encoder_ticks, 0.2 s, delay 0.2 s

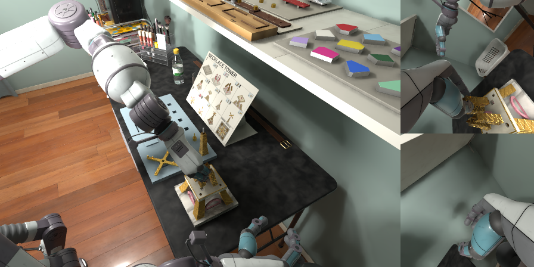R joints 39 21 46 121 33 -66 66, 649 -641 995, 90 31 -31, 32 -95 0, 45, tips 21 26 153, 30 91 154, 6 91 154. L joints 135 1 -107 97 65 -35 11, 649 -368 935, 48 -7 -88, 10 100 -3, 0, tips 21 -44 153, 24 -73 155, 8 -55 79. Torso joints 360. Base. Camera 372 -719 1540, 44 57 -70, 78 -63 -2
2492,2282,2567,3422,2426,1302,2804,45,21,26,153,30,91,154,6,91,154,3589,2059,835,3150,2785,1647,2170,0,21,-44,153,24,-73,155,8,-55,79,360,0,0,2048

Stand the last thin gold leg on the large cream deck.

2493,2282,2567,3423,2427,1302,2804,45,22,25,153,30,91,154,6,91,154,3585,2060,833,3151,2776,1649,2176,0,23,-61,147,27,-56,149,8,-55,78,360,0,0,2048
